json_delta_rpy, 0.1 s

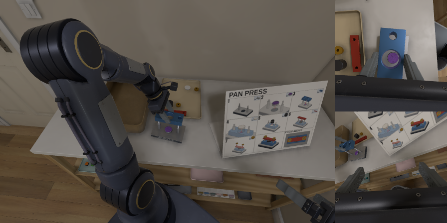R 306 -149 256, 52 56 -64, 42 -82 -38, 110. L 378 311 124, 17 -39 -90, -92 -40 0, 50. Base. Head 38 51. Camera 31 48 686, 50 39 -78, 62 -79 0

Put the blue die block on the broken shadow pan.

{"left": {"position": {"x": -0.7, "y": -0.8, "z": -0.9}, "grip": 0.38}}
